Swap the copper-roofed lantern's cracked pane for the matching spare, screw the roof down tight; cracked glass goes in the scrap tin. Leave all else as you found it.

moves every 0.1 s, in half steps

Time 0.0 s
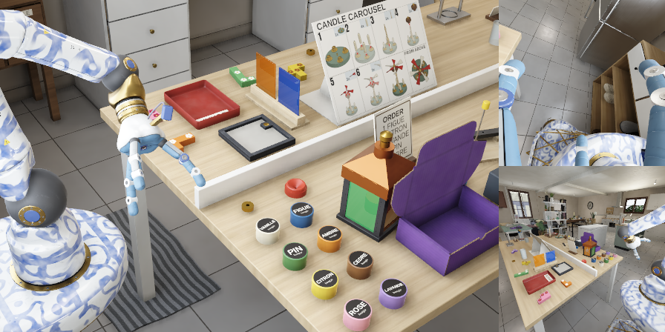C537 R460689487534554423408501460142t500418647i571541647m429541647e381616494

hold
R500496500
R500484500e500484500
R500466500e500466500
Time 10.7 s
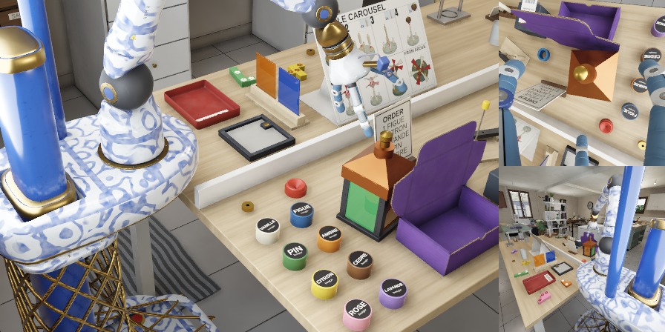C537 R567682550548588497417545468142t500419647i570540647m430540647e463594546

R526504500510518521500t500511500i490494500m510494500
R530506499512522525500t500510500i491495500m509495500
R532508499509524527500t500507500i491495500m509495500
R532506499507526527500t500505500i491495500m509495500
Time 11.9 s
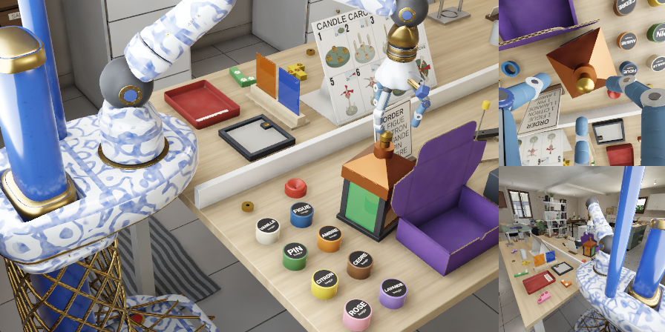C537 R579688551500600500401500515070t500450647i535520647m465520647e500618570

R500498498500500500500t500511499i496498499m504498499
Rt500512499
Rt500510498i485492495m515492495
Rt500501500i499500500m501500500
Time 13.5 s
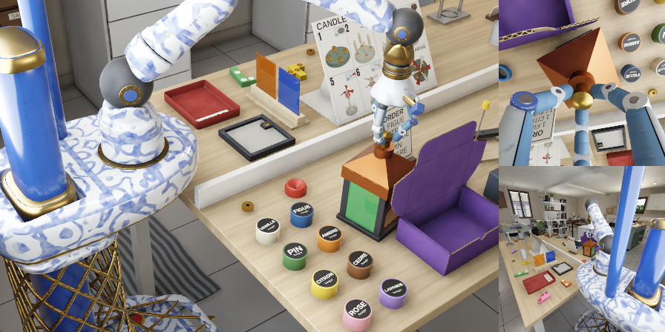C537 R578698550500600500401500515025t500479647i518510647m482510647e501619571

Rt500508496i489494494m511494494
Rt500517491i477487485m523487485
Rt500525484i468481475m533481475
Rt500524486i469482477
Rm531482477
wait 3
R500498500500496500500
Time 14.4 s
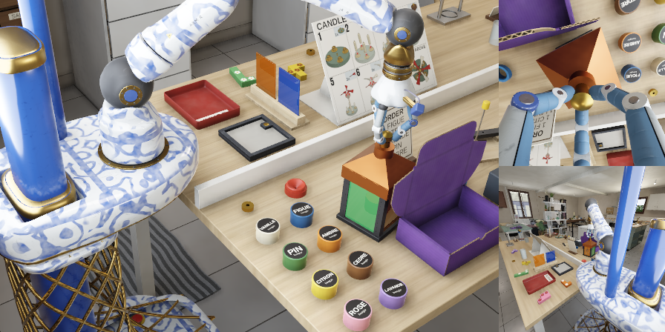C537 R578698550500600500401500515021t500481646i516509646m484509646e501619571

R500502500500486500500
R498504500500476500500
R498504500500468500500
R500504500500460500500
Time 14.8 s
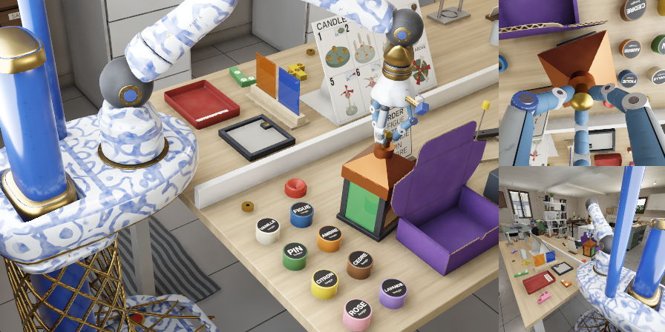C537 R578698550500600500400500500021t500481646i516509646m484509646e501618570

R500504500500452500500
R500504500500444500500
R500504500500432502500
R500504500500418502500
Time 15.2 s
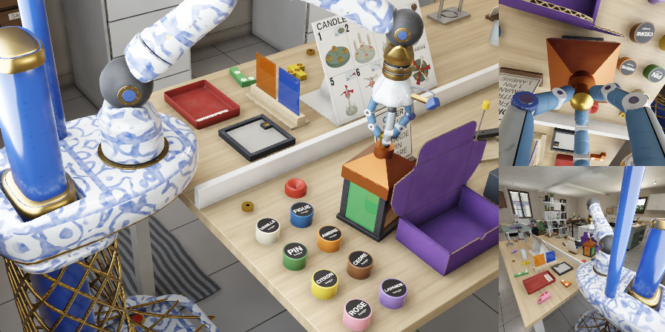C537 R578698550500600500409500460021t500481646i516509646m484509646e501618567

R500504500500404500500
R498504500500396500500
R498504502500392500500
R500504502500392502500
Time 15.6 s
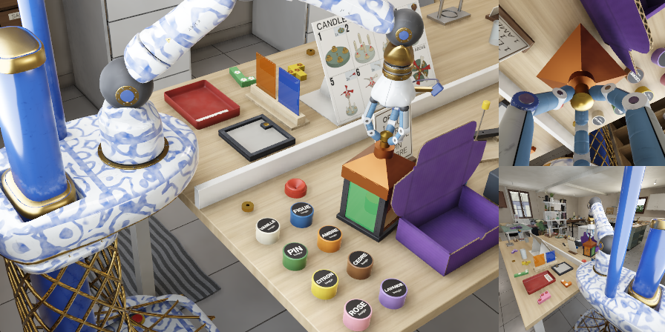C537 R578698550500600500459500409021t500482645i516509646m484509646e500616563

R500504502500392502500
R500504500500390500500
R498504500500390500500
R500504502500390500500m532483477
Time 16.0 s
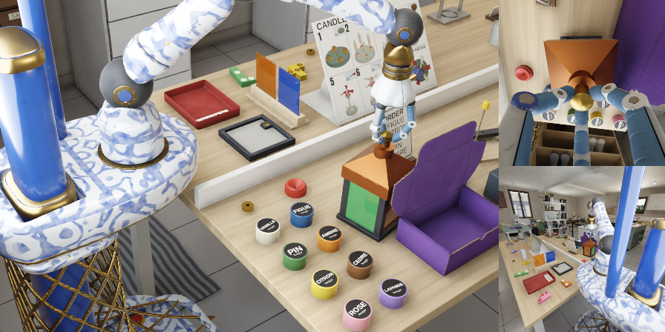C537 R578698550500600500536500407021t500482645i516510646m484509646e499616559

R500504502500392502500
R500504500500390502500
R500504502500390502500
R500504502500390500500
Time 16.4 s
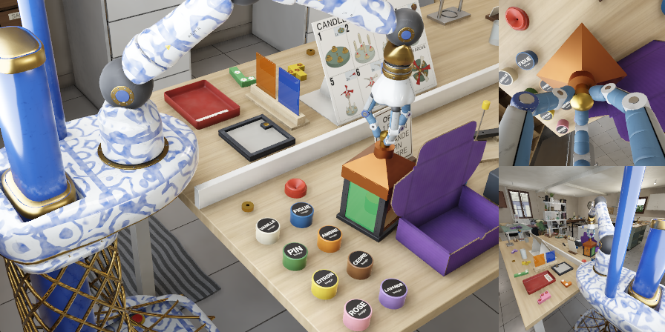C537 R578698550500600500592500461021t500482645i516510646m484509646e499615555

R500504502500392500500
R500504502500392502500
R500504502500392502500
R500504502500392502500
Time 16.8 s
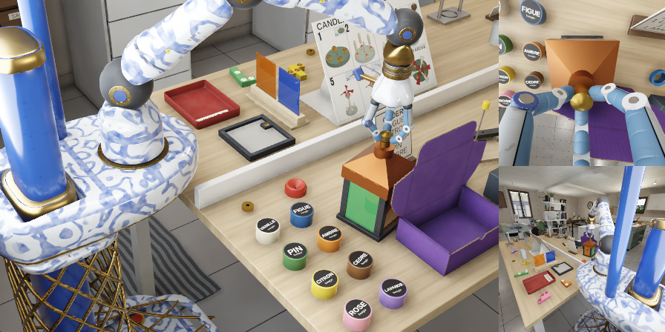C537 R578698550500600500592500538021t500482645i516509646m484509646e499615550

R500504502500392500500
R500504502500390500500
R500504502500390502500e503508470
R500504504500392502500
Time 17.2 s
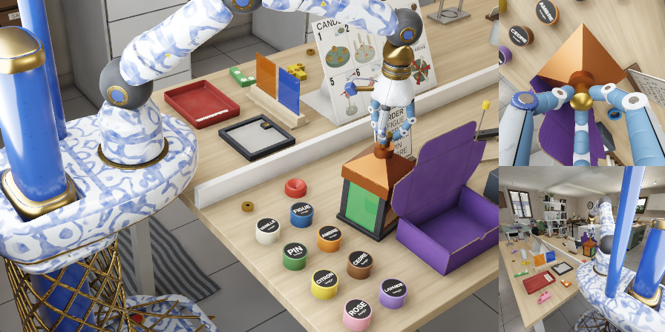C537 R578698550500600500538500592021t500481645i516509645m484509646e499616545

R500504504500390500500
R500504504500390500500
R500504504500390500500i470483479m533484477
R500504504500390502500
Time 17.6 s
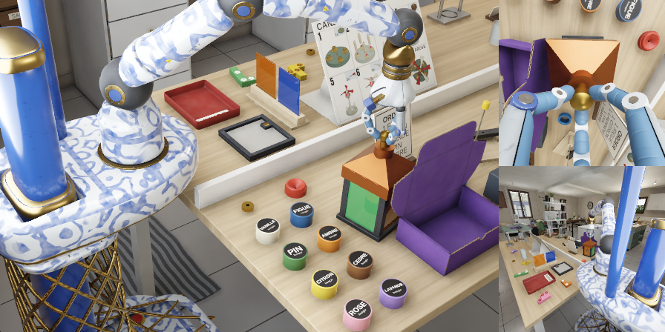C537 R578698550501600500460501592021t500481645i516509646m484509646e499617541

R500504504500392502500
R500504504500392500500
R500504504502390500500
R500504504500396500500
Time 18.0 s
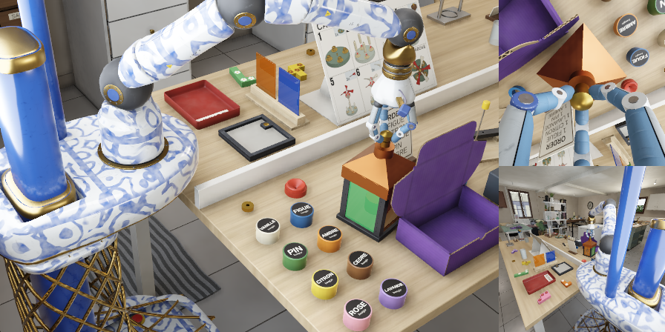C537 R578698549500600500407500537021t500481645i516509646m484509646e499619536

R500504504500412500500
R500504504500436500500
R500504504502466500500
R500504504502488500500i468484478m531484477
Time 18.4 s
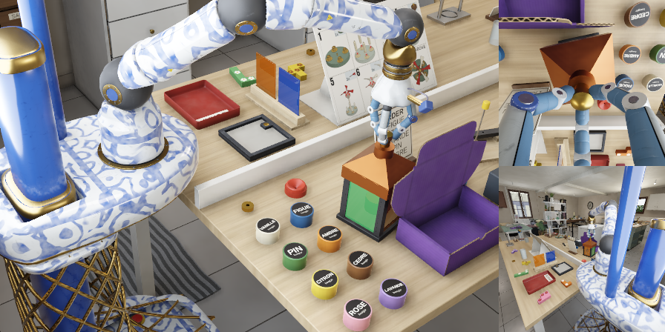C537 R578698549500600500400500490021t500481645i517509646m485509646e499620534

hold
hold
R500504504500500500500t500515493i480490489m520489488
Rt500503499i496498499m504498499
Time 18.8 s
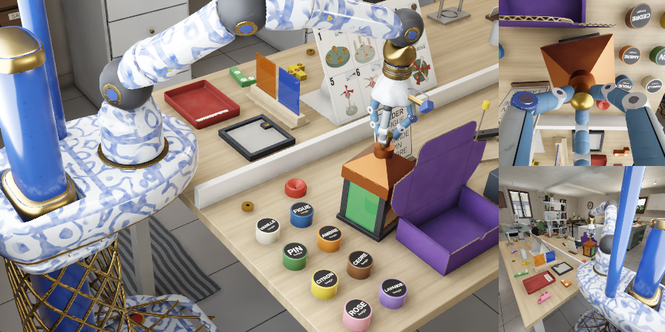C537 R578698549500600500401500489022t500481646i517509646m484509646e499620533

Rt500499500i501500500m499500500
Rt500499500i501500500m499501500
Rt500498500i501501500m499501500
Rt500498500m498501500
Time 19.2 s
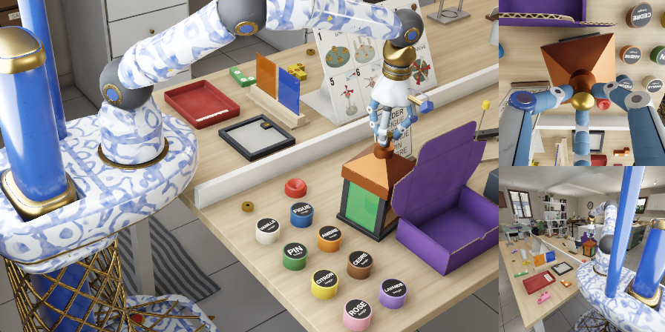C537 R578698550500600500401500489027t500478646i520511647m483511646e499620534

Rt500497499i500501499
R500500502t500499500i500501499m498501500
hold
Rt500501500
R500500500500510500500
R500500500500536500500
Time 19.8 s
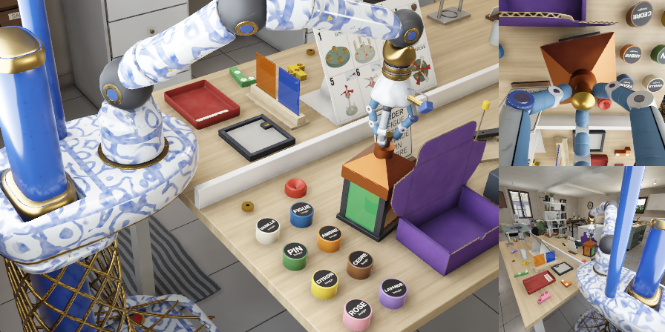C537 R578698550500600500400500492030t500477646i521512646m481512646e500620534

R500498500500564500500
R500498500500588500500
R500500500500604500500t500499500i501500500m498501500
R500500498500610500500
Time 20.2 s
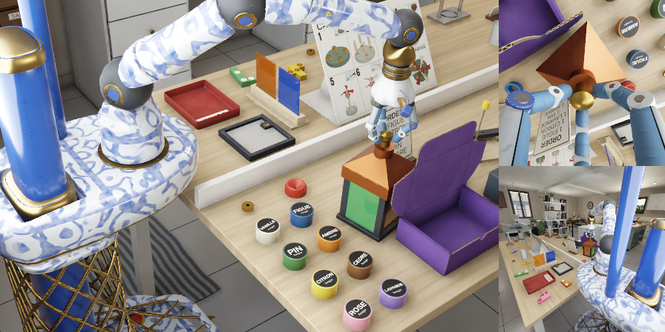C537 R578698550500600500413500549030t500477646i521512646m480512646e499619537

R500500498500612500500e500494516
R500498500500610500500
R500498500500610500500
R500498500500610500500t500499501
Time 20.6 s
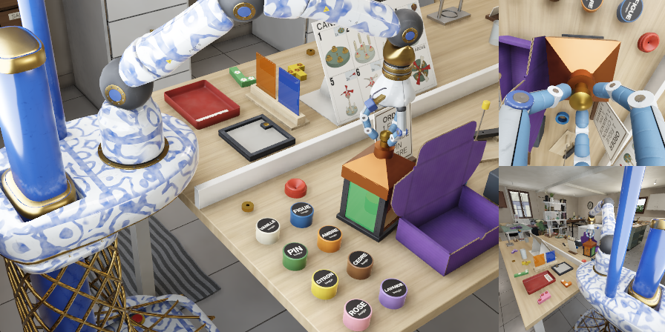C537 R578698550500600500477500597033t500476646i522512646m479513646e499617542

R500500500500610500500i500501500
R500500500500610500500
R500498500500610500500t500499500
R500498500500610500500m499500500
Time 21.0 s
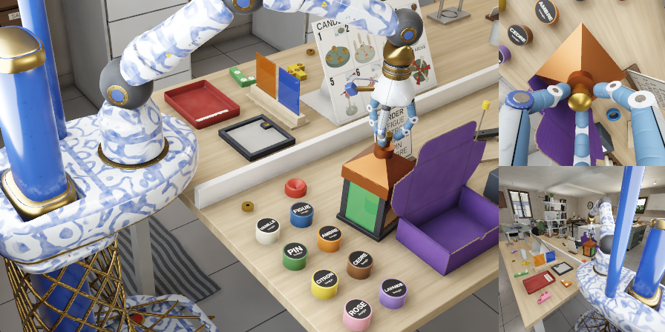C537 R578698550500600500555500584034t500475646i521513646m479513646e499616547

R500500498502610500500
R500500500502610500500
R498500500500610500500
R498500500500610500500
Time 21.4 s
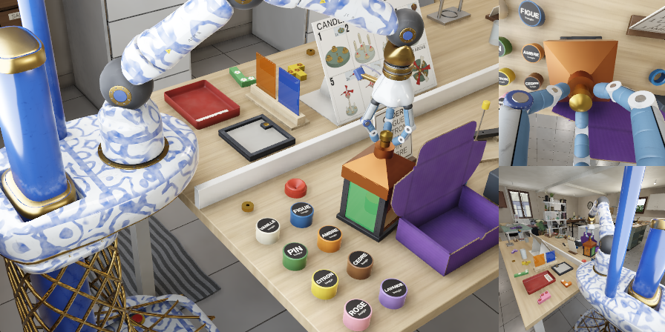C537 R578698550500600500598500518035t500475646i521513646m478513646e499615552

R500498500500610500500
R500498498500610500500
R500500500500610500500e501500514
R500500500500610500500
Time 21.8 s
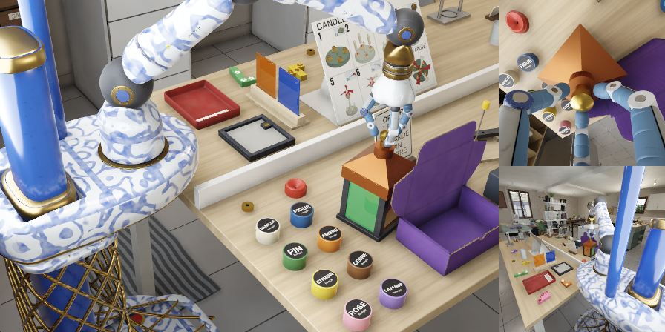C537 R578698550500600500581500441035t500475646i521513646m478513646e499615556

R500498498500610500500
R500500500500610500500
R500500500500610500500
R500500500500610498500
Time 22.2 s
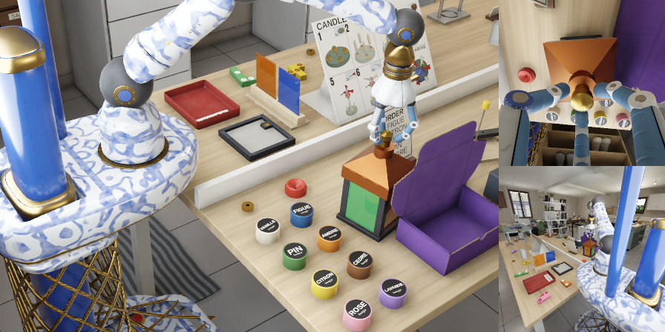C537 R578698550499600500513500401035t500475646i521513646m478513646e500616560

R498498500498610498500
R498498500500610500500
R500498500500610500500
R502498500500610500500
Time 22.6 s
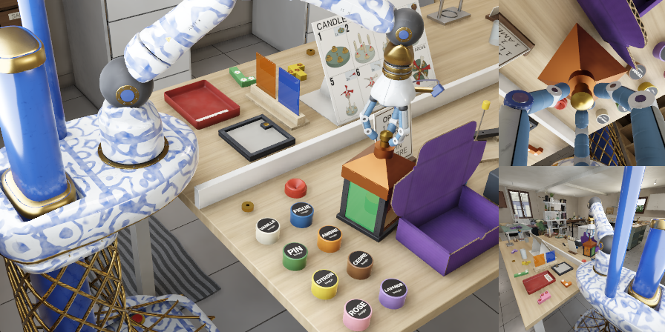C537 R578697550500600500436500423035t500475646i521513646m478513646e500617565

R500500500500610500500
R500500500500610500500
R500500500500604498500
R500498500498588500500
